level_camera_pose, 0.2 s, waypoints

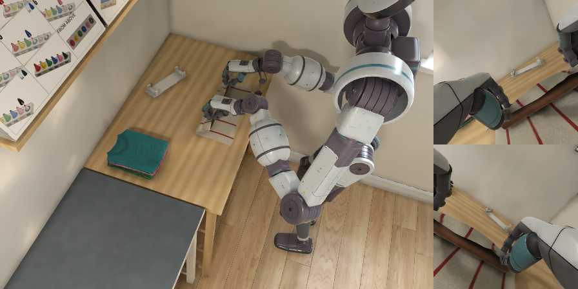R 139 1440 1441, -29 95 10, -89 -31 33, 0, tips 24 52 151, 30 70 153, 7 60 154. L 64 1437 1225, -30 95 11, 89 32 -33, 0, tips 22 -51 150, 30 -69 152, 6 -70 152. Base. Camera 2302, 4 80 60, 100 -6 0
R535860610471595510411469533000t500500500i500500500m500500500 L516859556470595511589532467000t500500500i500500500m500500500 B500500500

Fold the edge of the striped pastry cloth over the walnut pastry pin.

R538864609462591513414460532000t500515494i500492497m500493496 L521863554462592514586540468000t500495498i500503499
